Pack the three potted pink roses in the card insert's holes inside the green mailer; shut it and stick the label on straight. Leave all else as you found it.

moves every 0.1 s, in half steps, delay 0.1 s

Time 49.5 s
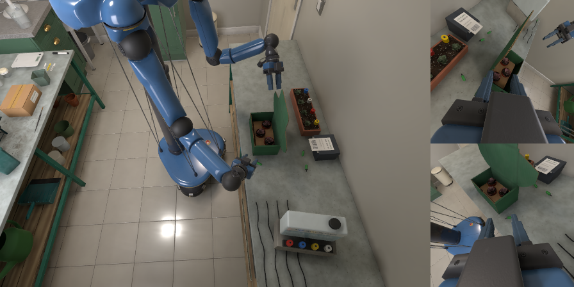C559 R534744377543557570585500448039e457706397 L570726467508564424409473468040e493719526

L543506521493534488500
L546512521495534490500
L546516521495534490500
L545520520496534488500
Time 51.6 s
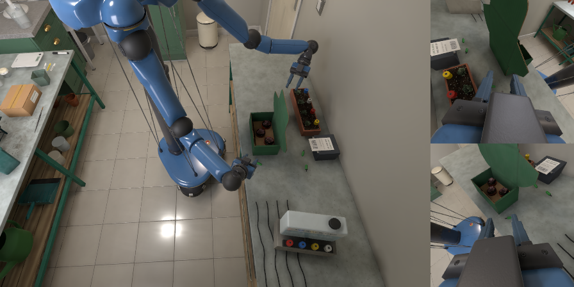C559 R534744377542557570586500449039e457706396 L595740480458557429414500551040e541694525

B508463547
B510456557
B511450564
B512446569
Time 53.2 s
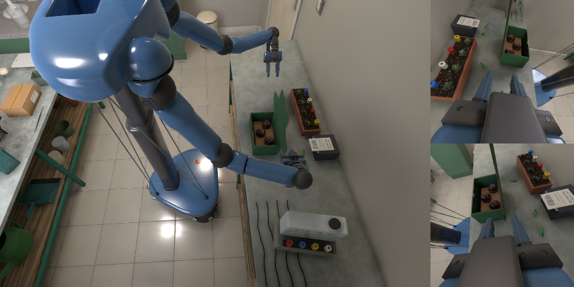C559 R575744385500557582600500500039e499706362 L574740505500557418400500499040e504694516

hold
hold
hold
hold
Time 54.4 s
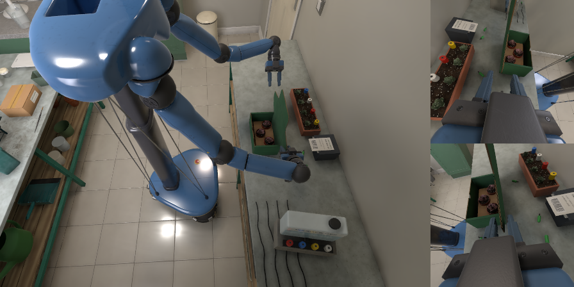C559 R576751394498557582600500502017e500706365 L575744487501557418400500499040e500700506

L499528454500500500466
L501522465
R500500500500500500497 L500520474
L500512486
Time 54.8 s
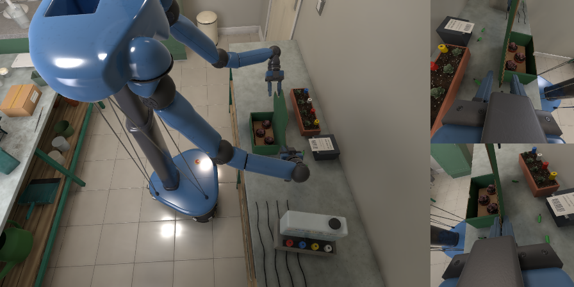C559 R576751395499557582600500502006e500706365 L574750476501557418400500498034e498703501

L499504494
L499500497
hold
L499500497500500500497
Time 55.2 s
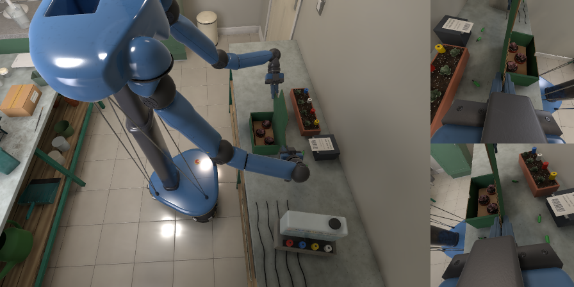C559 R576751395499557582600500502006e500706365 L574751474501557418400500498007e498703500

hold
hold
hold
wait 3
R494500501500510500500 L495500497500490500500
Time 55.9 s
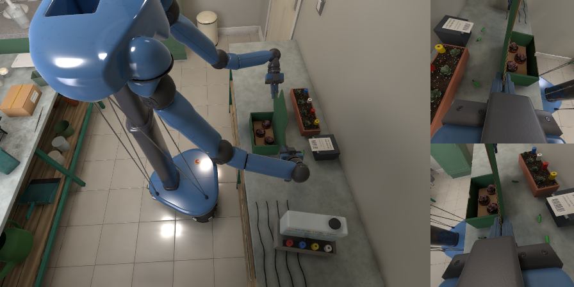C559 R576751395499557582600500502006e500706365 L574751474502557418400500498007e498703500

R490500501500522500500 L489500498500478500500
R483500503500530500500 L482502495500470500500
R481500504500536500500 L480500494500466500500
R480500506500538500500 L481500492500464500500
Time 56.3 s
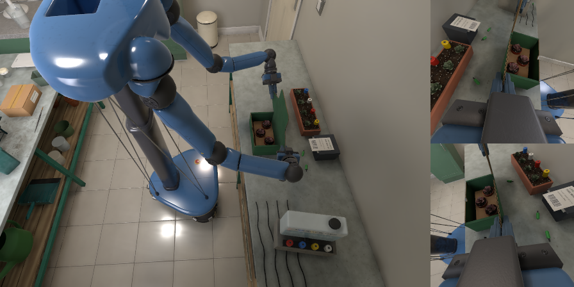C559 R574751395510557581599500488006e491712367 L573751474513557419401500484007e489709498

R481500507500538500500 L482500491500462500500
R485500509500536500500 L482500491500462500500
R485500509500536500500 L483500489500462500500
R483500511500538500500 L484500487500464500500
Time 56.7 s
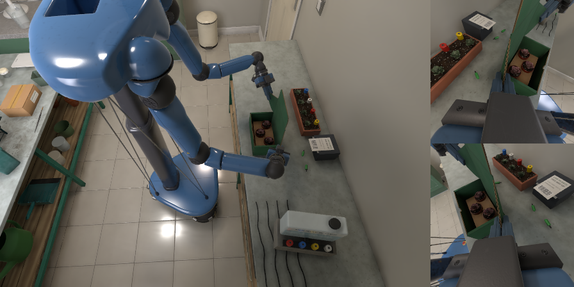C559 R570751395533557575592500460006e473718372 L569751472536558426410500457007e471717492

R484500513500538500500 L484500487500464500500
R486500515500538500500 L485500486500462500500
R487500513500538500500 L488502485500462500500
R488502514500536500500 L488502485500464500500
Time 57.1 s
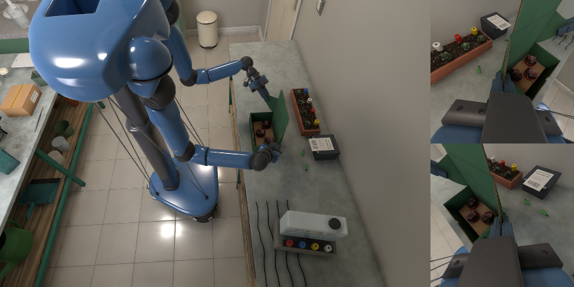C559 R567751398553557563577500436006e457721376 L565751470555558440426500433007e455720487

R488502514500536500500 L489502483500464500500
R490502515500538500500 L489502483500462500500
R492502516500538500500 L490502482500462500500
R492500516500538500500 L492502483500464500500
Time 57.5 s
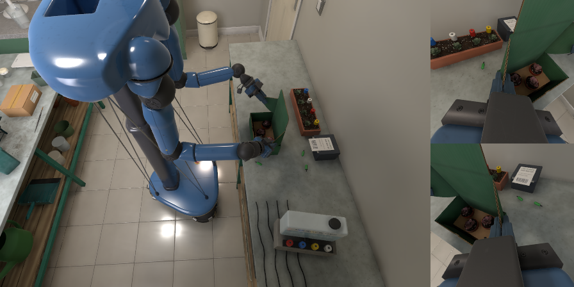C559 R564751401568557545555500417006e444720377 L563751467570557458448500414007e442721484

R493502517500536500500 L492502483500464500500
R493504517501536496500 L492504483499464497500
R492506516501536491500 L492506483498466492500
R490508515503532485500 L489510483499468487500
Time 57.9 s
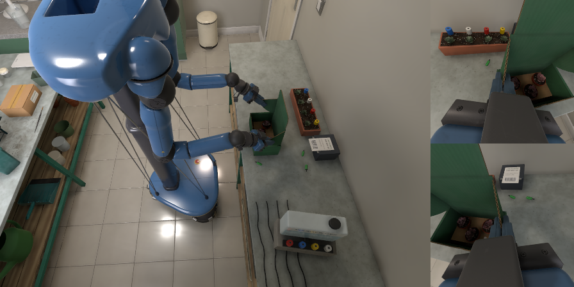C559 R562752404579556524529499404006e437720374 L561752463580556479474500403007e435720486

R490510512504528483500 L489512483499470483500
R490512512503526481500 L490514486499474480500
R491512511504524479500 L490514489497478479500
R490512508505518474500 L491516492496482476500
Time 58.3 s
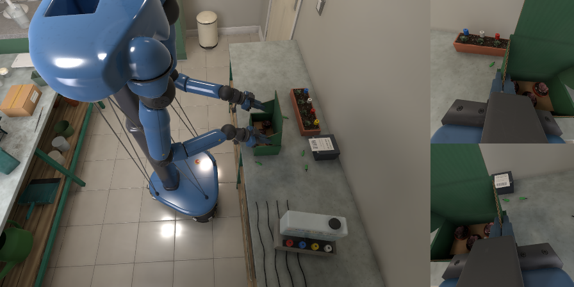C559 R559754407589545506507499400006e436719369 L558754460590544498497501400007e432719491

R491516503504512472500 L490518493496488473500
R492518502503508471500 L491520496497494472500
R491518499501504469500 L491522499500498471500
R491518499501500469500 L490522501501500472500
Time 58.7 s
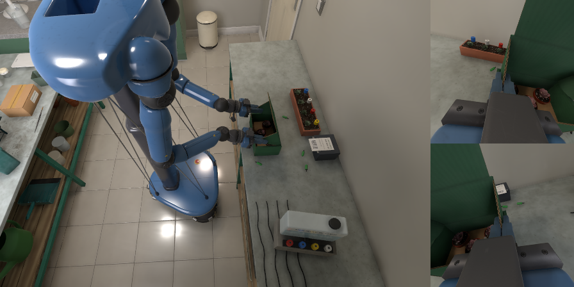C559 R557758409597525498497501400006e437719367 L556757459597525506507498400007e433719492

R494516498499496473500 L492520502503504473500
R495514497496494476500 L495518504504506476500
R497508498498494482500 L497514505503506485500
R498504499499496490500 L498508503501504491511
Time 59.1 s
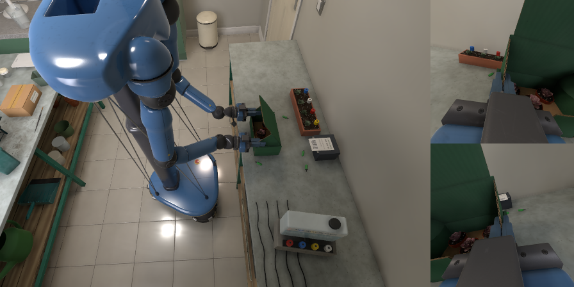C559 R555762408600504500500500400006e440720369 L555761459600504504504499400007e435720491

R500500500499498497500
L499502502
hold
hold
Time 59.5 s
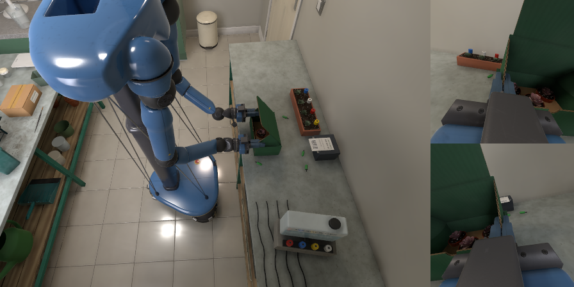C559 R555762408600500502502500400006e440720369 L554762459600500501501500400007e436720490

hold
hold
hold
hold
L476498501
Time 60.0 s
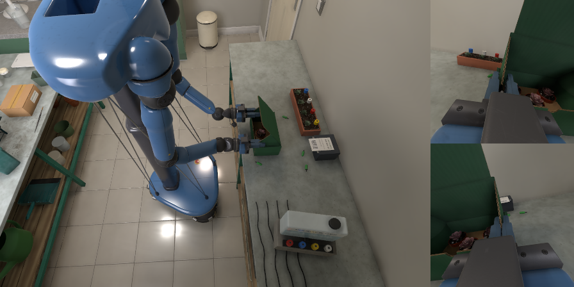C559 R555762408600500502502500400006e440720369 L554763459600500502502500400018e436720491

L450498500502500501540
L438492500505502508540
L439482498509502515540
L446468495512506522540
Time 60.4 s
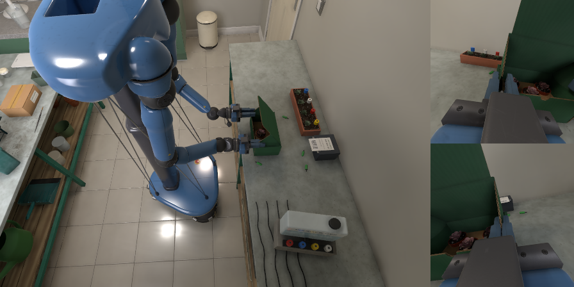C559 R555762408600500502502500400006e440720369 L545762459600503501501501400018e429719496

L455452492513512528540
L471438490514514526540
L484428492515512522540
L496426495513512520540
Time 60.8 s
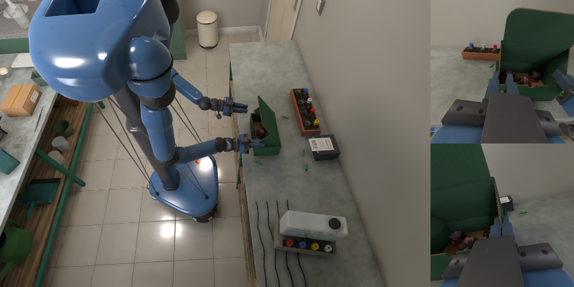C559 R555762408600500502502500400006e440720369 L535752458597522495493511401018e418713507

L508426495512512518540
L517424497511512517536
L524426492509516515500
L529428488508522513500
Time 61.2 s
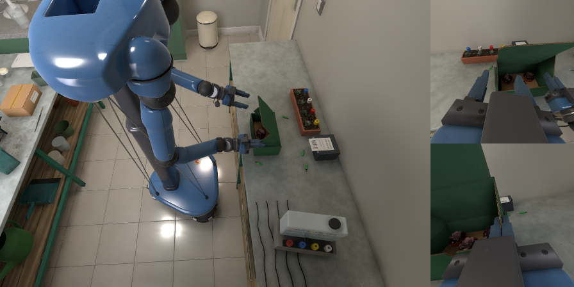C559 R555762408600500502502500400006e440720369 L536735457593536490482518403058e414712505

L533434483507526512500
L535442473506532513500
L537452465504536512500
L540464461503536509500
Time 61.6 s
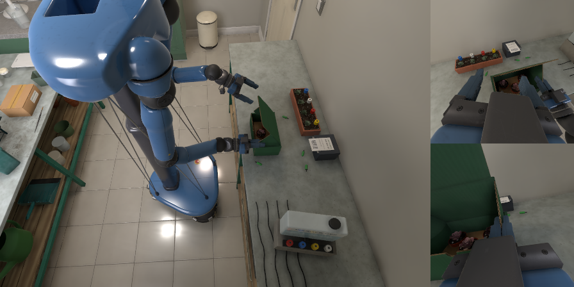C559 R555762408600500502502500400006e440720369 L543720453585546474462520410080e421717494

L540476461503536509500
L540486461503536509500
L539494463503536509500
L539500466502536511500
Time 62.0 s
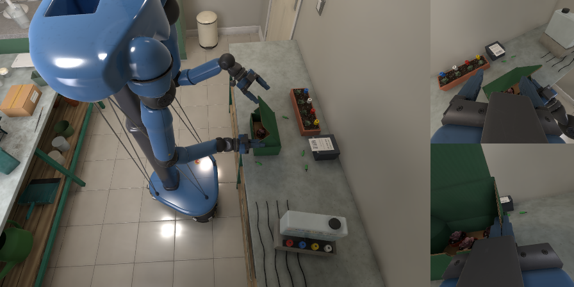C559 R555762408600500502502500400006e440720369 L552714444571553454438518424080e441721486

L535502468502536511500
L531504470503534509500
L526508474503534509500
L521510478505536510500
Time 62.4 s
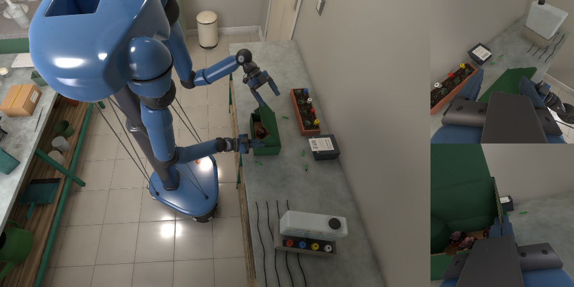C559 R555762408600500502502500400006e440720369 L560714437552559438418514445080e461720483

L516510482505534510500
L509512487505534510500
L502512489507534512500
L498512492507534512500
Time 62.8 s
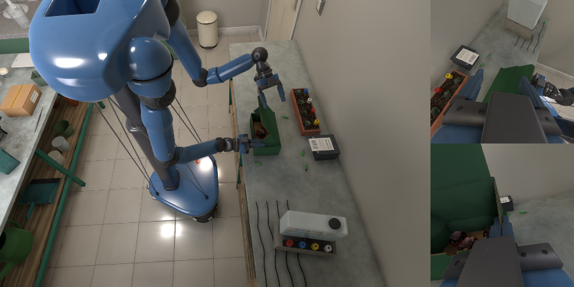C559 R555762408600500502502500400006e440720369 L563717433529564429405509469080e476716482

L493514496505532510500
L489518498503528509500
L486528500503520507500
L481546500502510504500
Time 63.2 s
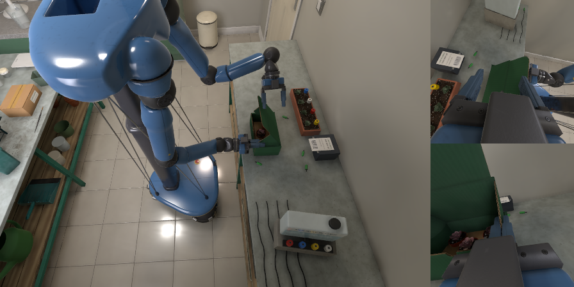C559 R555762408600500502502500400006e440720369 L562720431506569428400501494080e486712481

L475556498
L467554500
L468556501
L479562499
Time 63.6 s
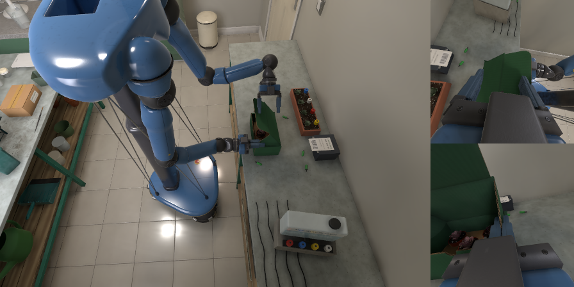C559 R555763408600500502502500400006e440720369 L557731431501569428400499498080e480714481

L496564499501500496500
L509562501501500491500
L518552502502498487468
L519538500501498479500
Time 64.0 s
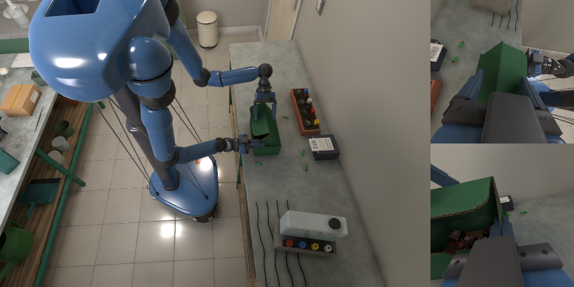C559 R555762408600500502502500400006e440720369 L555744431502569428400502499081e475716482

L514524500501500479500
L509512501500500486500
L504506501501498491500
L504502501
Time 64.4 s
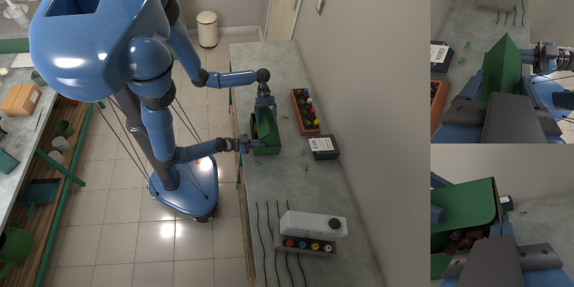C559 R555762408600500502502500400006e440720369 L558750431510568428401514499070e473717482

R498500499500500500508
hold
R500500500
hold
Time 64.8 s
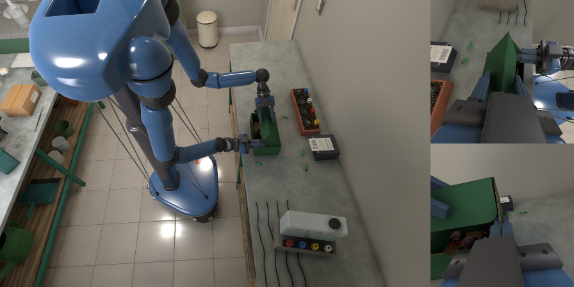C559 R555762408600500502502500400011e440720369 L559750431513568428401516498050e472717482

hold
hold
R471500493 L497502498499500504500
R440500489500500500516 L496502499500500507500
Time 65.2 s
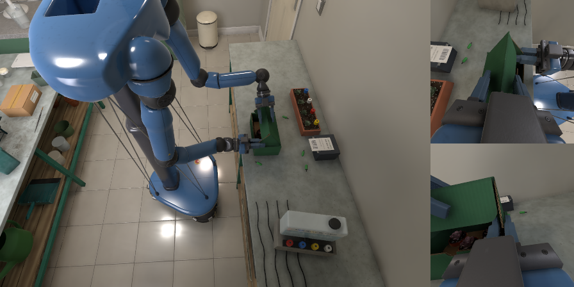C559 R554762408600500502502500400014e440720369 L559750431513568428401516498051e472717482

R417500491 L496502499501500503500
R412498492504500501500 L494504498501500498500
R437498487514498507500 L491510499501500491500
R470496483525498516500 L489516498500500481500
